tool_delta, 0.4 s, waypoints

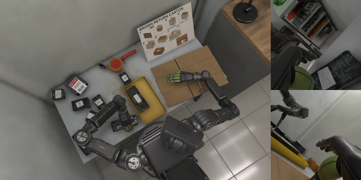R 177 1410 477, -83 55 3, -55 -82 -17, 96, tips 15 -13 121, 21 106 124, 4 106 125, -13 107 122, -28 104 102. L -161 1411 187, 0 100 -1, -26 1 96, 93, tips 16 8 124, 21 -97 127, 4 -102 125, -13 -102 122, -28 -100 105. Base. Camera 1482, -6 96 28, 100 6 0

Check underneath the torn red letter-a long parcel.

R500499501500500500500t500498499 L500500507500500500501t500500500i500495499m500500500r500500500l500498500 B500500500
